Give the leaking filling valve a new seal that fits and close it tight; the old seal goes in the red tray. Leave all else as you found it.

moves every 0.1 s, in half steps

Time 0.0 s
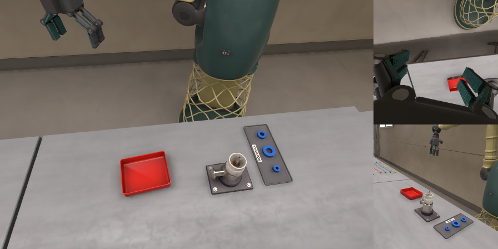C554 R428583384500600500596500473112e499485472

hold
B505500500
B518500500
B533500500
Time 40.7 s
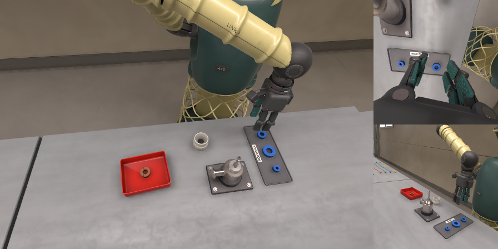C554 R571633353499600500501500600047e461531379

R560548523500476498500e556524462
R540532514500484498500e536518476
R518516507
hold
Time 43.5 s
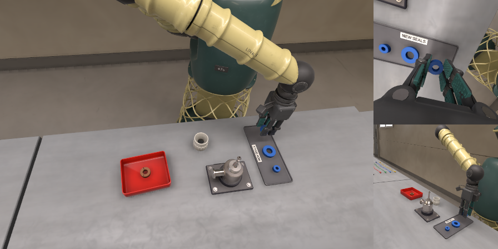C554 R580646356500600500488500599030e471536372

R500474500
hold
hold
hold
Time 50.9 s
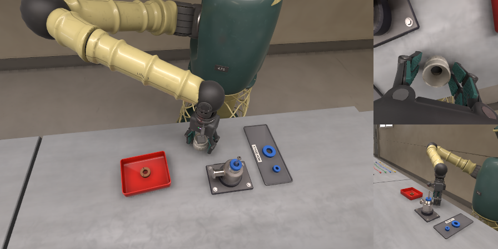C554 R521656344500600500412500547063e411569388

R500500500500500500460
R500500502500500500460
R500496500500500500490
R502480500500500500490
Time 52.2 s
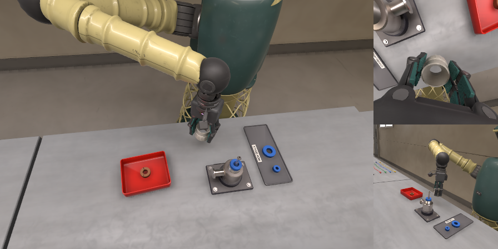C554 R521638345500600500412500547052e411561393

R502496500500498500500
R500476500500486500500
R500452500500472502500e499492506
R503422495500452502500e501488506
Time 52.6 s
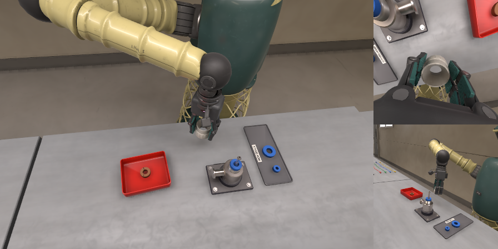C554 R521633344500600500407500537052e411560394

R510406488500436502500e506486501
R524412469500424500500e523490481
R541432449500418500500e544500456
R558462425500416502500e562512434
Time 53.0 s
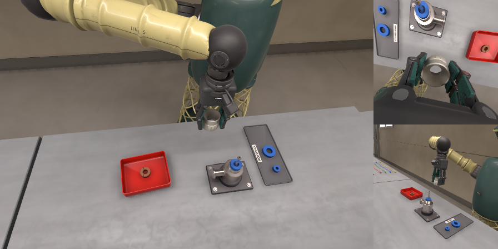C554 R526615338500600500401500484052e416558390

R569488409498420502500e576522421
R571504408498428500500e576528423
R565508416498436500500e571528435
R548508435498450500500e556522452
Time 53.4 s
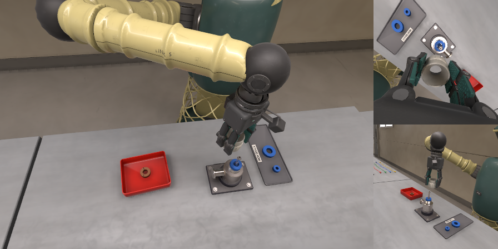C554 R539614320500600501424501435052e431563374

R534506456498466500500e538516468
R518502478498484498500
hold
hold
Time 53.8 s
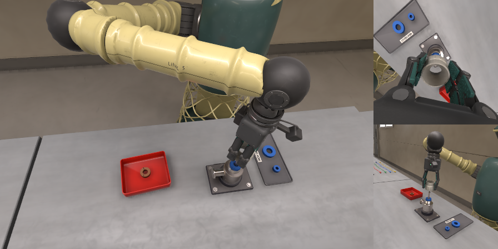C554 R544614314500600500435500424052e436565370

hold
R502522500
R502546500
R500558500e496526493
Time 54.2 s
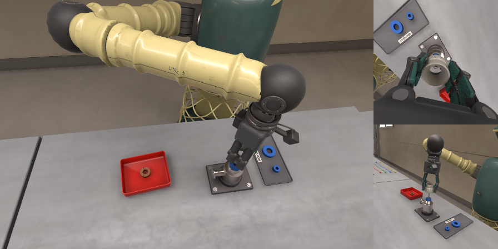C554 R544619313500600500435500424052e436567369

R500554502e495528493
R500546502e496524493
R500536500e497518495
R500530500e497514496
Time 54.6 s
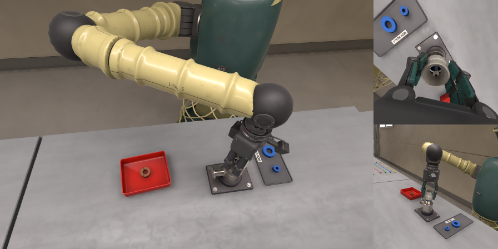C554 R544629314500600500434500424052e435572368

R500528502e499514496
R500516502
R502506502
hold
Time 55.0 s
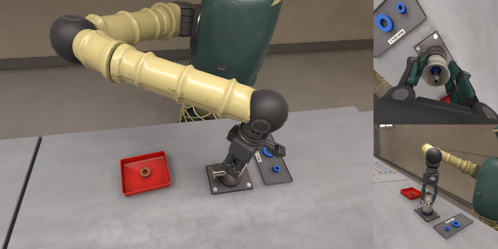C554 R544633314500600500434500425052e435574368

R502504502500498500500
hold
R502504502500500500500
hold
R502504502500506500500
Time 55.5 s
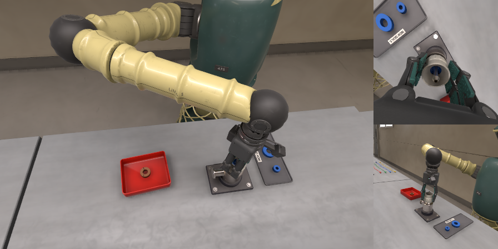C554 R544633314500600500435500424052e435574368

R502504502500532500500
R502504502500562500500e503484504
R502504502500586500500e503480505
R502504502500598498500
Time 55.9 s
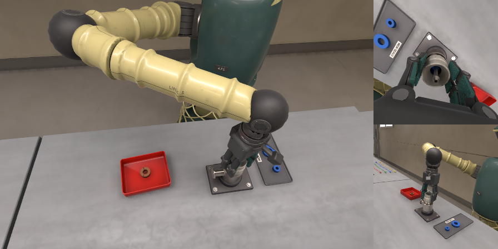C554 R544633314500600500410500456052e435570368

R502504502500604498500e506470509
R502502502500606498500
R502502502502606498500e508470509
R502502502502606498500
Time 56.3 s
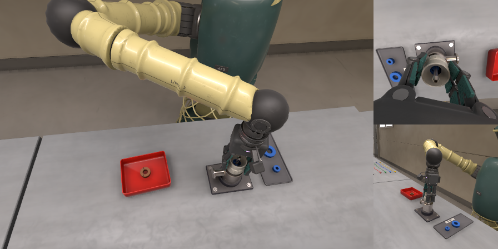C554 R544633314499600500405499532052e437563371

R502502502500606498500e510468510
R502502502500606498500
R502502502500604498500e511464512
R502502502500604498500
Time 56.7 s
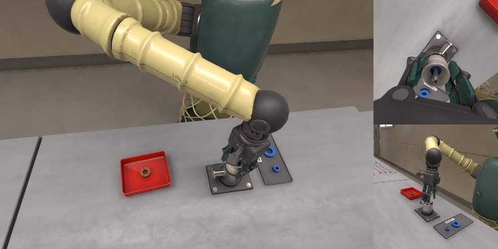C554 R544633314499600501456499590052e440555373

R502500502500604498500e515460515
R502500502500604498500e517462515
R502500502500604498500
R502500502500604498500e524454518
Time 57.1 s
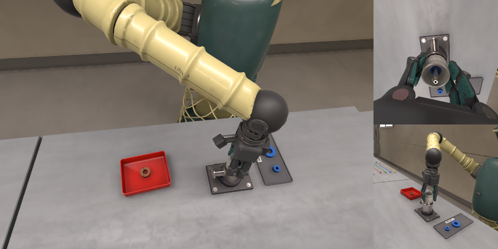C554 R543633314500600500533500595052e444545376

R502500500500604500500e526456517
R502500500500604500500
R502500500500604500500e533452520
R502500500500604500500
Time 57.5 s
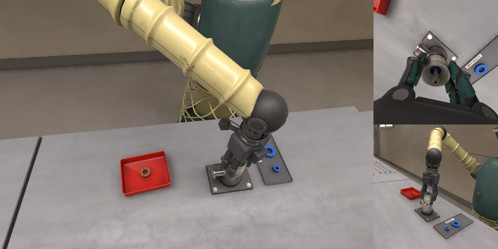C554 R543633313500600500590500544052e451535380

R502500500500604498500e539452521
R502500500500604498500
R502500500500604498500e546452523
R502498500500606498500
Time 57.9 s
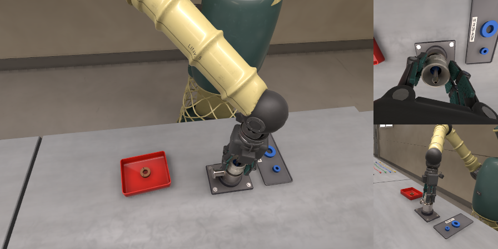C554 R543634313499600500595501468052e460524385

R502498500500606498500e555454528
R502498500500604498500
R502498500500604498500e563456528
R502498500500604498500
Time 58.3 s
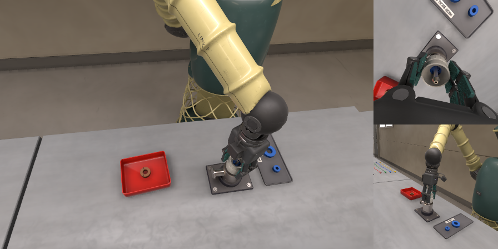C554 R543634313500600501544501410052e473515391

R502498500500604500500e573458530
R502498500500604500500
R502498500500604500500e584466532
R502498500500602502500e584472530
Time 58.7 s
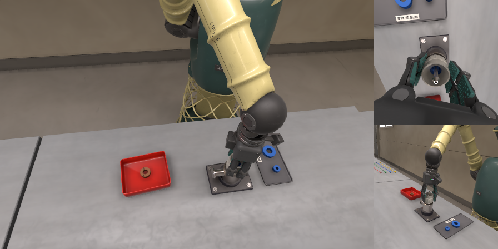C554 R543634313501600500468500405052e490507397

R502498500500592502500
R500498500500576500500
R500498498500544500500
R500498498500516500500
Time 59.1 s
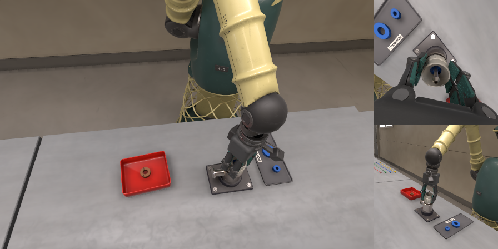C554 R543634313500600500423500436052e504503401

hold
hold
R502498498500498500517
hold
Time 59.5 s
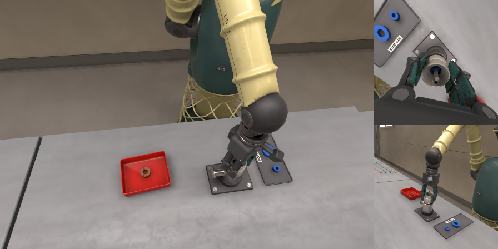C554 R543634313500600500422500437055e504503402

R500500500
Re493502497
R498500502500482500500
R500500502500452502500e456508486
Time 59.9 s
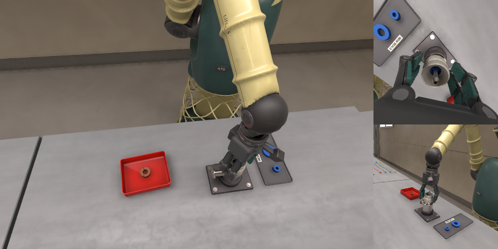C554 R543634313500600500426500433069e502503401

R500500500500424502500
R500500500500406500500e421522473
R502500500500398500500
R502498500500396500500e416534470
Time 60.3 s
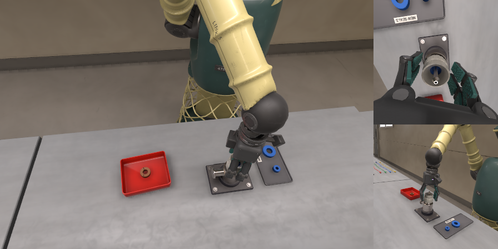C554 R543634313500600500482500402069e487508396

R502498500500396500500
R500500500500396500500e420542469
R500502502500396500500e426546468
R500502502500396502500e431548469
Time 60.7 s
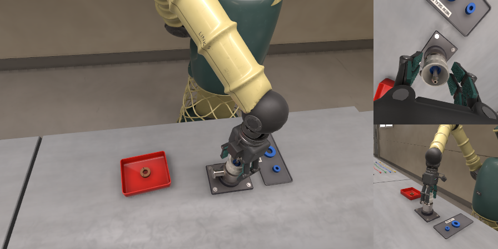C554 R543633313500600500557500418069e470516390

R500500500498396502500
R500500500500396500500e442550473
R502500502500396500500e443554473
R500500500500398500500
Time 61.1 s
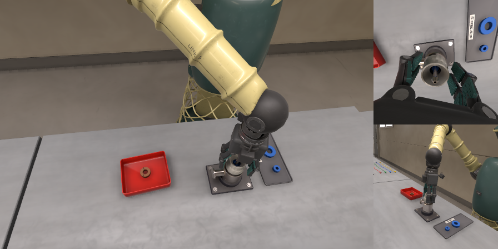C554 R544633313500600500598500482069e458527384

R500500500500398502500e456550476
R502500500500396502500
R502502500500394500500e463552477
R500500500500396500500e463552479
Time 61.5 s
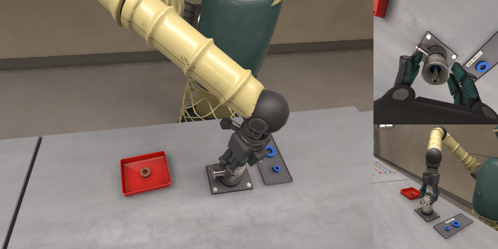C554 R544633313500600500582500557069e449538379

R500500502498396502500
R500500500498396502500e474546483
R502502502500396502500
R500502500500396500500e476550482
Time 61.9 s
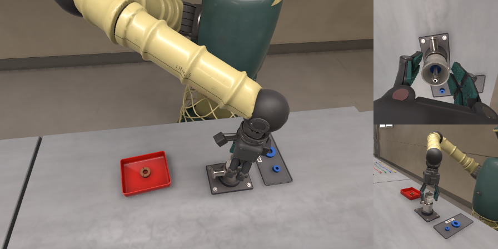C554 R544633314499600500519500598069e443548375

R500500500500396500500
R500500500500396502500e483544485
R502500500500396502500
R502502500500396500500e485540487
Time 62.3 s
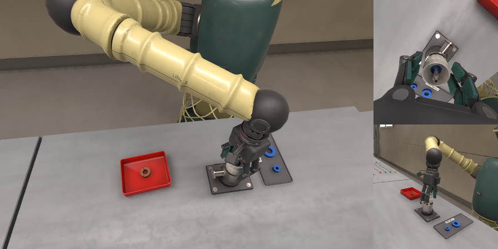C554 R544633313500600500444500583069e439557372

R500500502500396500500e485542487
R500500502498396502500
R500500500498396502500e492536489
R500500500500396502500
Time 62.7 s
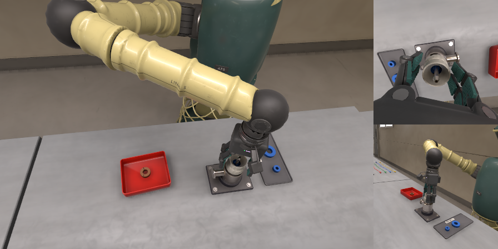C554 R544633314499600500402499519069e437565370

R500502500500396500500e492536489
R500500500500396500500e492538489
R500500500500402502500
R500500500500414502500e498524492
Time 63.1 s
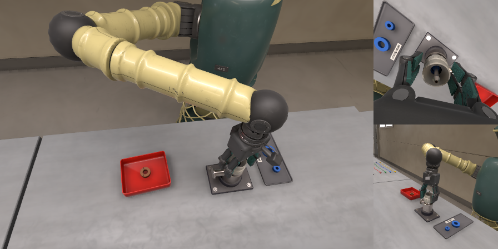C554 R544633314500600500416500446069e435572368

R502500502500438500500
R502502500500470500500
R500500500
hold
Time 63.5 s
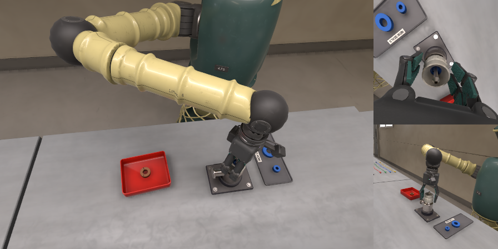C554 R544633314500600500435500424069e435574367

hold
hold
hold
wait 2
R498498500500500500460
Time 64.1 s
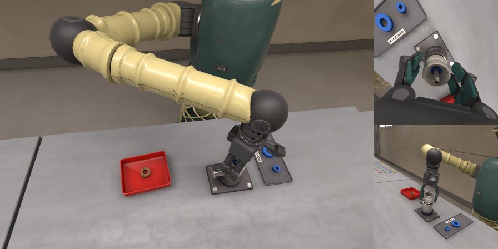C554 R544633314500600500435500424069e435574367

R500498500500500500460
R500500500500500500460
R500500502500500500460
R500502502500500500490
R500502502500500500490
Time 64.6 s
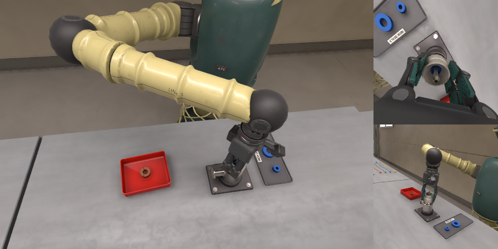C554 R544633314500600500435500424051e435574368

R502502502500518500490e502500500
R502502502500548500500
R502502500500576500500e503480505
R502502500500592500500
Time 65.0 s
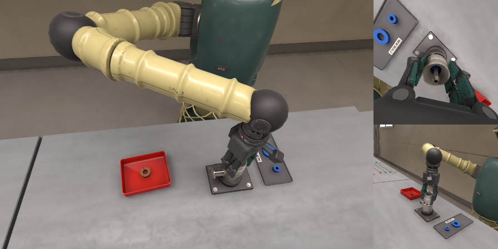C554 R544633314500600500414500449051e435572368

R500502500500602498500e505474507
R500502500500606498500
R500502500500604498500e506470509
R500502500500606498500
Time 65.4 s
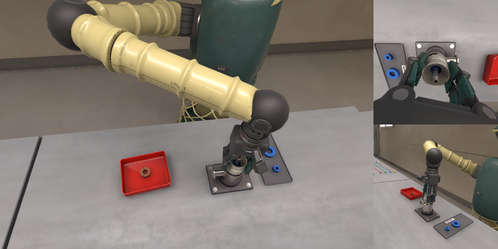C554 R544633314499600500403499523051e437565370

R500502500500606498500e506468511
R500502500499604496500
R500500500499604496500e507468513
R500500500498604498500
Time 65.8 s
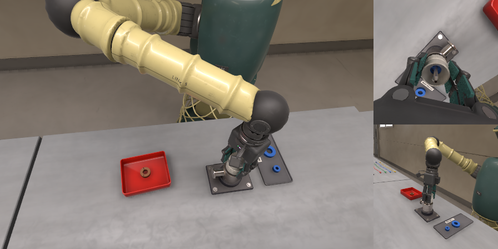C554 R544633314499600501448499585051e439557372

R500500500498604498500e511462516
R500500500498604498500
R500500500498604498500e516458517
R500500500498606498500
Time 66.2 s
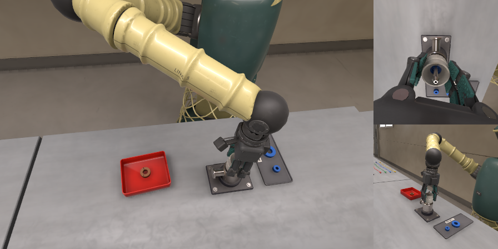C554 R544633313500600501523499597051e443548375

R500500500498606500500e522454518
R500500502498604500500
R500500502500604500500e529452521
R500500502500604500500
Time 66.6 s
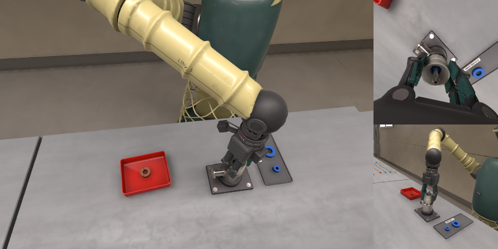C554 R543634313500600500585500552051e449538379

R500500502500604500500e537450521
R500500502500604500500
R500500500500604500500e543452522
R500500500500604498500
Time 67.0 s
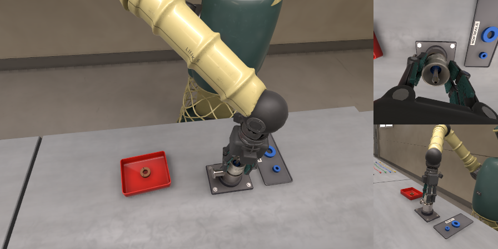C554 R543634313499600500597501478051e457527384

R500500500500604498500e550450527
R500500502500606498500
R500500500500606498500e561454529
R500502500500604498500
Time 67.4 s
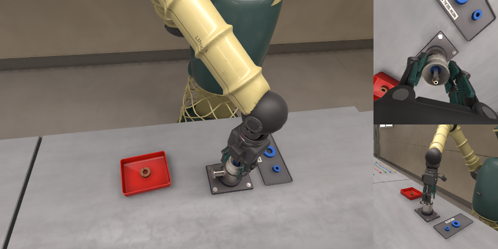C554 R543634313500600500552500415051e470517389

R500502500500602498500e567458529
R500502500500604500500e573458528
R500502500500606500500e579462529
R500502500500606500500
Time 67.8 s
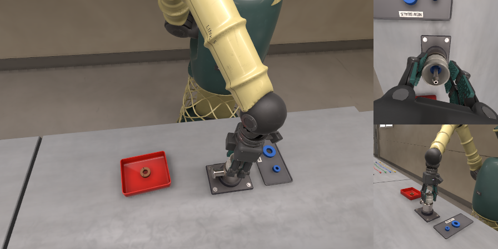C554 R543634313501600500477500403051e485508395

R500502500500598502500e583474528
R500502500500586502500e600476531
R500502500500562502500
R500502500500530502500
